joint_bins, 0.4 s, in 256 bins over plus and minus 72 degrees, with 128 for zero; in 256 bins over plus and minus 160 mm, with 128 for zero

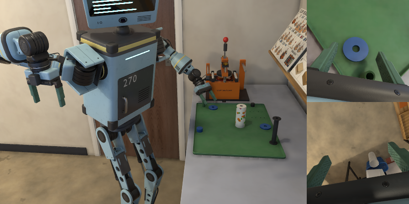R joints 71 138 -40 128 -54 98 -102, 126 -498 1234, 0 1 -100, 97 26 1, 110. L joints 116 128 -147 104 137 -20 92, 210 548 830, 71 -21 -67, -27 -96 1, 74. Torso joints 507. Base. Camera 1004 -939 1627, -59 68 -43, 77 63 -7

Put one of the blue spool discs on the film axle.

128 128 128 128 128 128 128 255 146 142 129 125 89 112 155 172 128 128 128 128
